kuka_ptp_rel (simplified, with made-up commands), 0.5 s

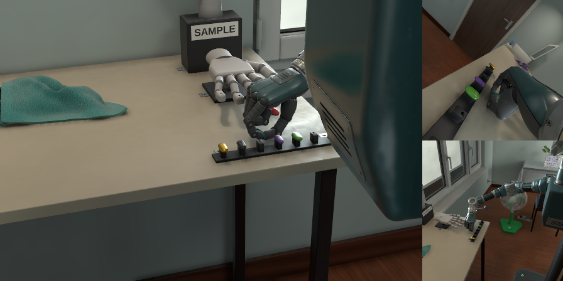R joints 67 22 -89 58 138 -63 -98, 553 46 3, -6 34 -94, -30 89 34, 0, tips 17 37 106, 19 53 108, 6 44 66, -10 42 59, -22 40 54. Torso joints 641. Base. Camera -444 301 534, 88 -15 -46, -17 -98 -2

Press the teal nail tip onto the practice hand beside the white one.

PTP_REL {A1 4.14, A2 1.47, A3 -4.67, A4 6.43, A5 -7.35, A6 6.18, A7 8.33}
GRIP(4.9)
SET_thumb({thumb_x -0.1, thumb_y -7.9, thumb_z 0.3})
SET_index({index_x -1.1, index_y 9.4, index_z 0.2})
SET_middle({middle_x 0.0, middle_y 0.0, middle_z 1.1})
SET_ring({ring_x 0.1, ring_y -1.3, ring_z 0.8})
